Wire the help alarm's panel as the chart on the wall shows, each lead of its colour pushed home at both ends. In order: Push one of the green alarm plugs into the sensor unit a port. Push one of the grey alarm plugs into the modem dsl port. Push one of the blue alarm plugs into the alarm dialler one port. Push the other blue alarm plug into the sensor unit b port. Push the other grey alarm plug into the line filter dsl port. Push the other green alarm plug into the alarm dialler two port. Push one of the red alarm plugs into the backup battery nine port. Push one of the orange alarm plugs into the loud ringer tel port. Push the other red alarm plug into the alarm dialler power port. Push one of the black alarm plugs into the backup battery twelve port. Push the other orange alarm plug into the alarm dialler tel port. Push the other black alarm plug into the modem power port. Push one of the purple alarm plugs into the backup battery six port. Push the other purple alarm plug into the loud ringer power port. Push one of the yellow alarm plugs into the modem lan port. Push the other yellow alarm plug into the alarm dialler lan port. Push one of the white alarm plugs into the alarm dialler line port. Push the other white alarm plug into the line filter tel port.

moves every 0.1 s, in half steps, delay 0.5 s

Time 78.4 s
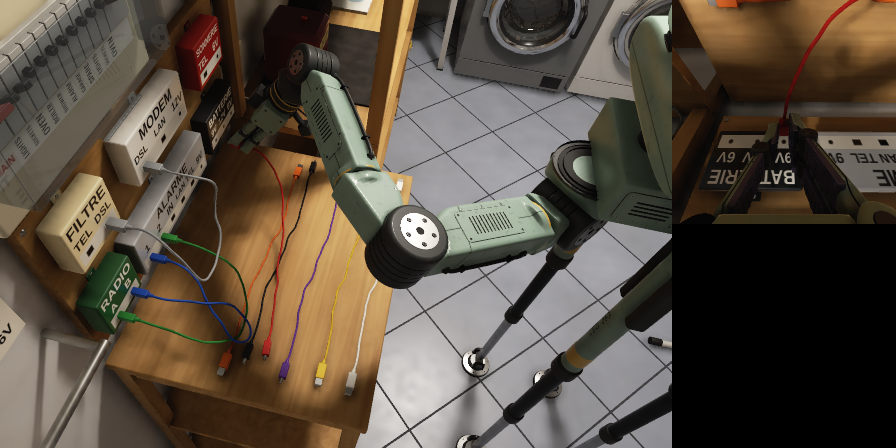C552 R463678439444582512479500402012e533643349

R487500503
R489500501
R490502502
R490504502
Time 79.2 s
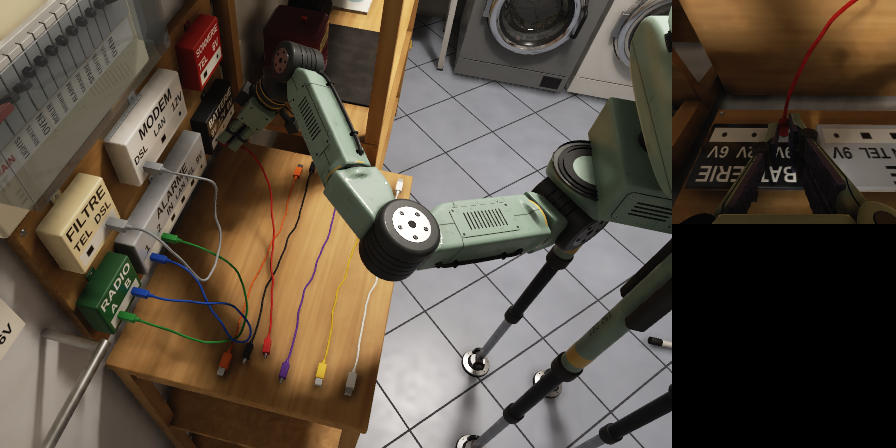C552 R456678440444582512479500402012e531644353

R482506503
R485504503
hold
hold
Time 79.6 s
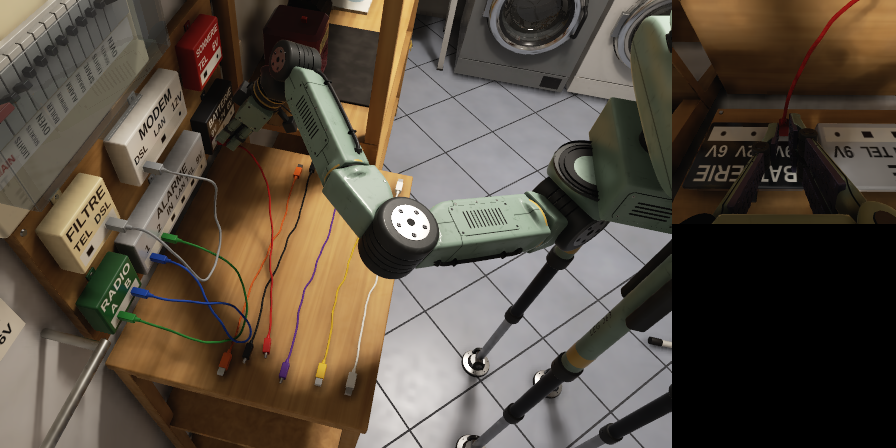C552 R455678440444582512479500402012e531644354

R493502502
R497498500502500504511
R499498502
hold
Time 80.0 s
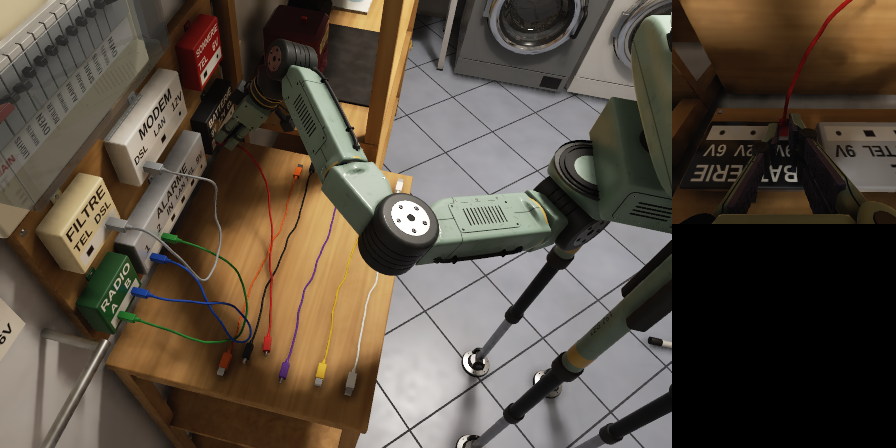C552 R454678440445583512479500402012e531643355

hold
R501498498
R507492498
R517484496
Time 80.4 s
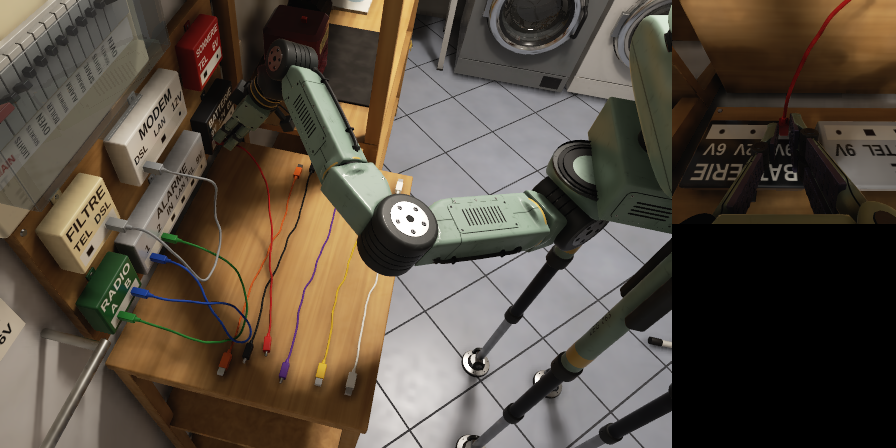C552 R454678440444582512479500402016e531643355

R536474491
R553470489500504500500
R562478494500524500500e524494455
R562494500498546499500e526510446
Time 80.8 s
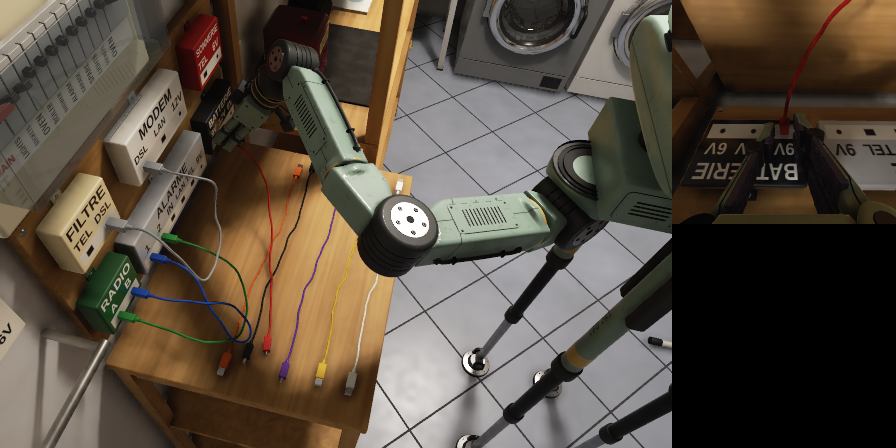C552 R454678440444582512479500402023e531643355

R556512505498560499500
R545526509500564500500
R538538511500566500500
R537544512500566500500e509564471
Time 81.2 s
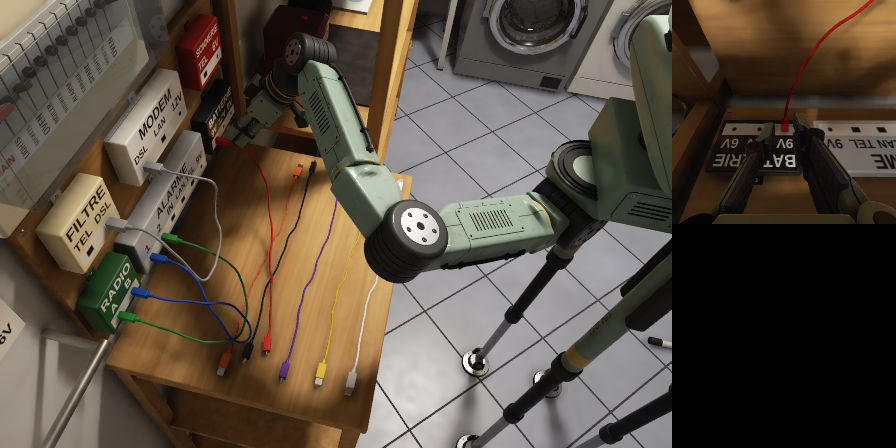C552 R463672439444582514476500403023e533641351

R539548512501566498500e507562479
R542550509501564498500
R539554509500564500500
R535556508498564499500
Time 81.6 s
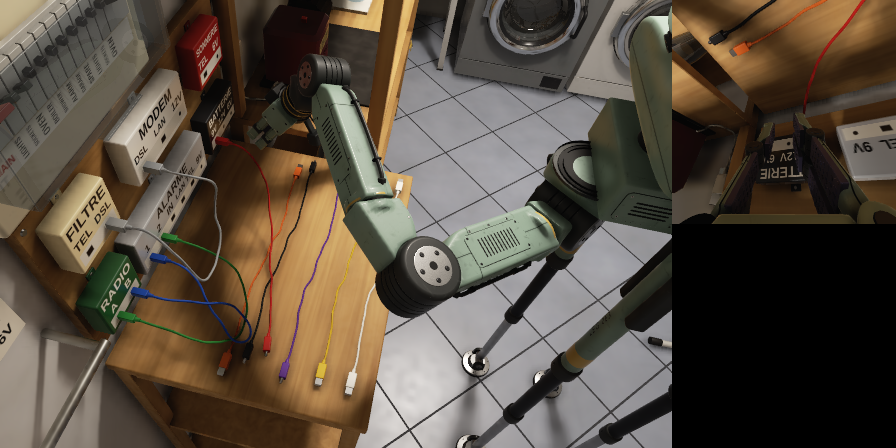C552 R474676440454582535438500421023e537648340

R529556511498564499500
R520552514500560500500e485542527
R511548512500552500500e485528527
R506544508500544500500
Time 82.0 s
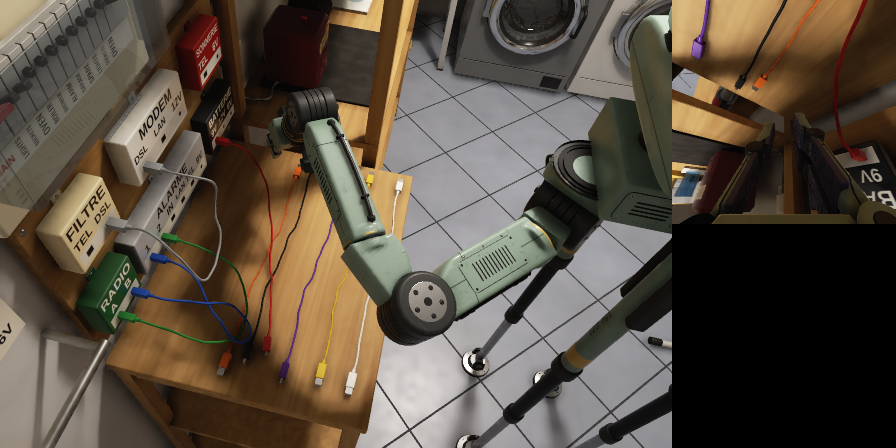C552 R482686442476582553409500458023e539661335

R503530505500530500500
R502518504500516500500
R502508501499508502500
hold
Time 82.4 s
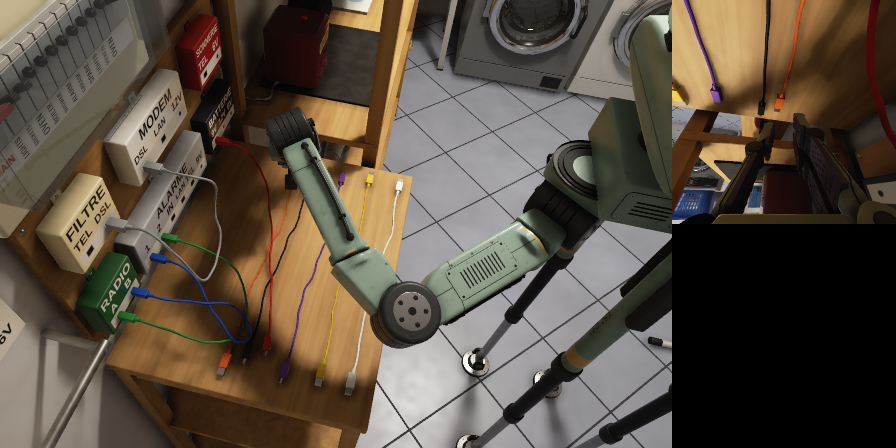C552 R488697445501582558400500502023e537673338

R500500500
hold
hold
R499512507
